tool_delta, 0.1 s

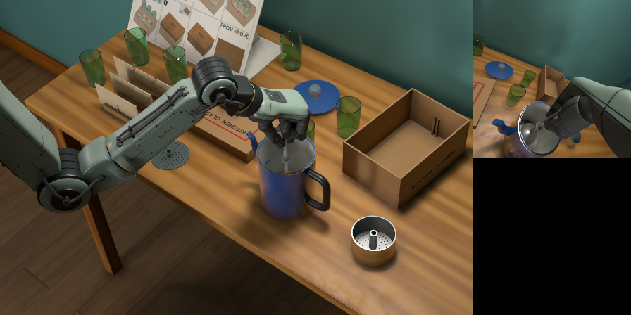R 3 1104 1079, 5 100 2, 93 -5 35, 0, tips 19 44 148, 22 65 151, 8 55 76, -14 52 68. Base. Camera 1295, -6 73 68, 100 9 0

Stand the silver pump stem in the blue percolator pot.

R500501512t502510497i502490496m500499500r500500500
